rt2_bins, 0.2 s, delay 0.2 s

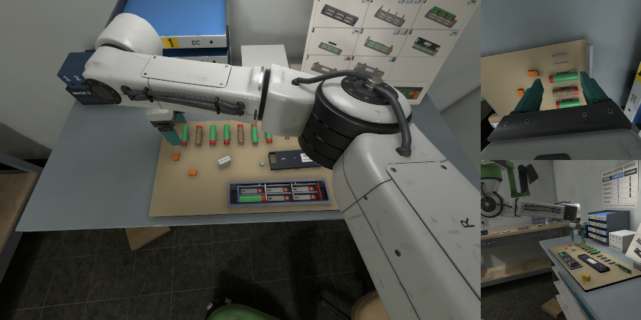R 718 470 62, -1 -1 -100, 93 37 -1, 72. Base. Head 18 65. Camera 500 214 472, 40 13 -91, 31 -95 0

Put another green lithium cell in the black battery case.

0 128 128 128 127 128 127 57 128 128 128 128 128
